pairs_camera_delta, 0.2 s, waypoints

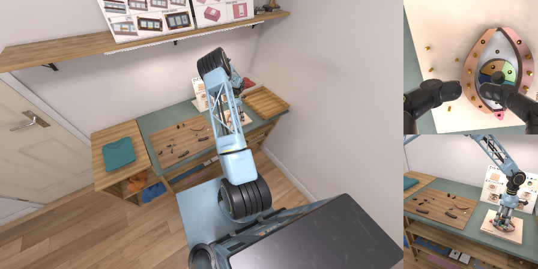R 276 -196 1188, 7 60 80, 33 75 -58, 21, tips 0 -24 158, 30 121 160, 0 21 161, -30 120 161. Camera 904, 0 -59 -81

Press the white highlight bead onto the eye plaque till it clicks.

position x=-27 y=+13 z=-14 rotation rx=+0.0 ry=-7.8 rz=-9.7 grip=-1 thumb thumb_x=+0 thumb_y=+0 thumb_z=+0 index index_x=+0 index_y=+2 index_z=-3 middle middle_x=+0 middle_y=+0 middle_z=+0 ring ring_x=+0 ring_y=+3 ring_z=-3
